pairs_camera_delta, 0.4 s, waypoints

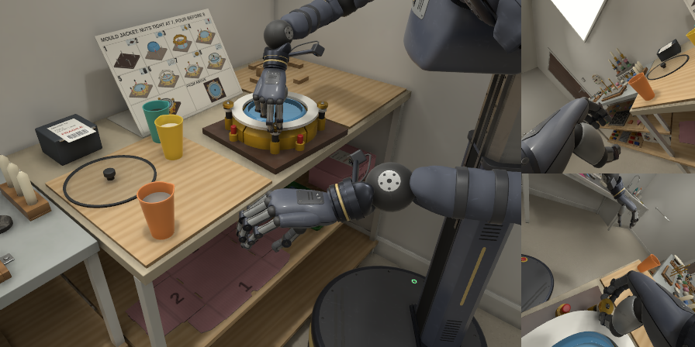R 40 -123 1060, 1 83 56, -19 55 -81, 19, tips 14 29 123, 25 61 125, 5 65 125, -10 43 56, -22 42 51. L 3 107 694, -50 71 49, 87 42 27, 44, tips 15 -18 124, 21 -76 125, 4 -77 125, -12 -77 121, -27 -78 109. Base. Camera 1396, -1 -83 -56

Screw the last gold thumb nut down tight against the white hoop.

R: position x=+0 y=+0 z=+0 grip=-15 thumb thumb_x=+6 thumb_y=+12 thumb_z=-3 index index_x=-2 index_y=-5 index_z=-1 middle middle_x=+0 middle_y=-7 middle_z=-2 ring ring_x=+0 ring_y=+0 ring_z=+0 little little_x=+0 little_y=+0 little_z=+0 | L: position x=+0 y=+0 z=+0 grip=+1 thumb thumb_x=+0 thumb_y=+0 thumb_z=+0 index index_x=+0 index_y=+0 index_z=+0 middle middle_x=+0 middle_y=+0 middle_z=+0 ring ring_x=+0 ring_y=+0 ring_z=+0 little little_x=+0 little_y=+0 little_z=+0 | base forward=+0 left=+0 turn_left=+0.0
